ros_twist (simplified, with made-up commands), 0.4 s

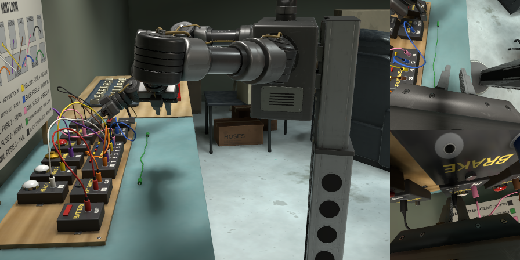R 735 -2 74, 77 33 -54, -40 92 0, 12. L 398 172 180, 5 -64 -77, -100 -8 0, 23. Base. Camera 10 1455 536, 21 -93 -30, -98 -22 -1

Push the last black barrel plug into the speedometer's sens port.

right_twist: {linear: {x: 0.000, y: 0.001, z: -0.039}, angular: {x: 0.00, y: 0.00, z: 0.00}}
right_gripper: {position: 0.000}
left_twist: {linear: {x: 0.000, y: 0.000, z: 0.000}, angular: {x: 0.00, y: 0.00, z: 0.00}}
left_gripper: {position: 0.023}
cmd_vel: {linear: {x: 0.000, y: 0.000}, angular: {z: 0.000}}
